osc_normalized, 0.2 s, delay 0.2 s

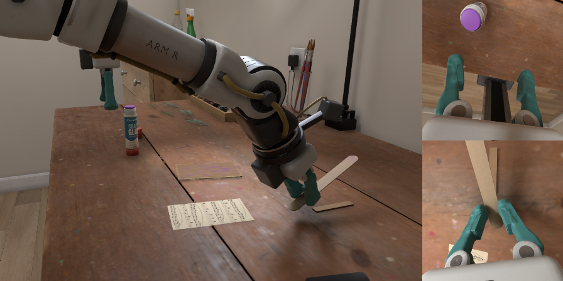R 735 -123 41, 54 12 -83, 22 -98 0, 14. L 503 205 133, 0 0 -100, 0 -100 0, 72. Camera 433 -519 270, 35 89 -30, 93 -37 1

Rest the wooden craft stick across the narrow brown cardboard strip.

[0.003, 0.003, 0.000, 0.007, -0.003, -0.002, 0.70, 0.000, 0.000, 0.000, 0.000, 0.000, 0.000, -1.00]
